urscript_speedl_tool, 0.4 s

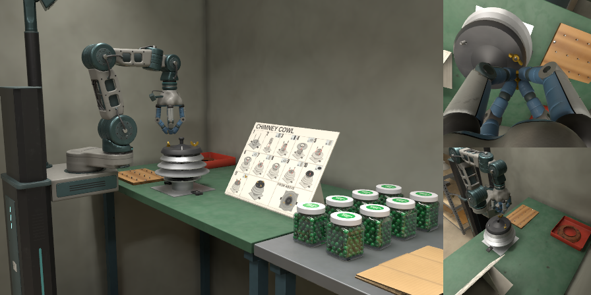R -205 204 1825, 0 100 1, -15 -1 99, 9, tips 0 -13 157, 15 0 157, 0 15 157, -14 0 157. Base. Camera 437, 0 15 99, 100 1 0

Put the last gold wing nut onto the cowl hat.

speedl(in_tool([-0.066, -0.219, 0.011, 0.00, 0.01, -1.06]), a=5)
rq_move(255)
set_thumb([0.000, 0.000, 0.000])
set_index([0.000, 0.000, 0.000])
set_middle([0.000, 0.000, 0.000])
set_ring([0.000, 0.000, 0.000])
set_base([0.000, 0.000, 0.000])
